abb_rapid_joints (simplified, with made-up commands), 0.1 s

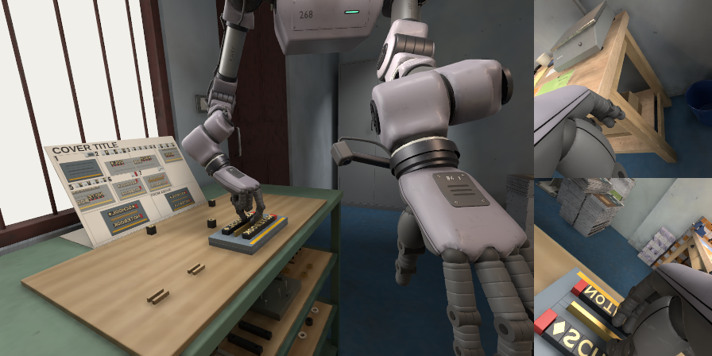R joints -33 20 114 56 -61 -71, 218 -245 62, 2 6 -100, 42 91 6, 15, tips 15 32 124, 22 60 125, 5 62 125, -12 43 56, -28 40 51. L joints 35 -18 41 152 42 -159, 622 -38 105, 0 0 -100, -100 0 0, 96, tips 15 12 123, 26 -105 124, 5 -106 125, -16 -106 122, -40 -102 103. Torso joints 678. Base. Camera 833 -195 292, -98 0 -21, 1 100 -5
T_ROB_R: MoveAbsJ [-33.3,20.1,113.8,55.9,-61.1,-70.8], v10, fine, tool0;
T_ROB_R: g_MoveTo 14.6;
T_ROB_R: Set_thumb [15.5,31.6,123.9];
T_ROB_R: Set_index [21.6,60.3,125.0];
T_ROB_R: Set_middle [5.0,62.1,125.3];
T_ROB_R: Set_ring [-11.8,43.2,56.0];
T_ROB_R: Set_little [-27.8,40.2,51.2];
T_ROB_L: MoveAbsJ [34.7,-18.3,40.8,152.0,41.9,-159.2], v10, fine, tool0;
T_ROB_L: g_MoveTo 96.0;
T_ROB_L: Set_thumb [15.0,12.0,123.1];
T_ROB_L: Set_index [25.9,-105.4,124.4];
T_ROB_L: Set_middle [5.0,-106.2,125.3];
T_ROB_L: Set_ring [-16.1,-106.3,121.7];
T_ROB_L: Set_little [-39.7,-102.0,103.2];
Set_torso [678.1];
Set_base [0.0,0.0,0.0];

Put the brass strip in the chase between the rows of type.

T_ROB_R: MoveAbsJ [-34.9,23.3,120.4,55.6,-63.1,-66.3], v300, fine, tool0;
T_ROB_R: g_MoveTo 18.3;
T_ROB_R: Set_thumb [15.4,28.5,124.1];
T_ROB_R: Set_index [21.4,62.9,125.0];
T_ROB_R: Set_middle [5.0,65.0,125.8];
T_ROB_R: Set_ring [-11.8,42.3,58.0];
T_ROB_R: Set_little [-27.7,39.3,53.2];
Set_base [-0.1,0.1,0.0];
